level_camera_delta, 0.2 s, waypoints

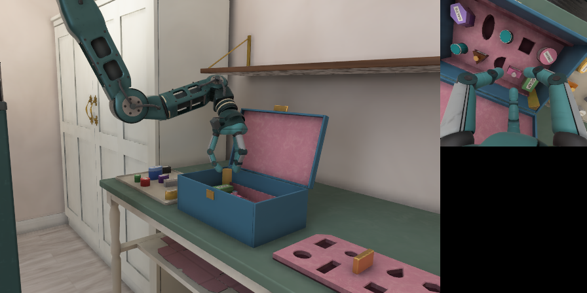R 34 218 940, 3 99 -15, -54 14 83, 42, tips 0 -29 152, 26 15 153, -26 15 152. Base. Camera 349, 0 17 99, 100 -2 0

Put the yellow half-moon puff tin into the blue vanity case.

R478487546506466506500t500500500i500500500m500500500 B500500500
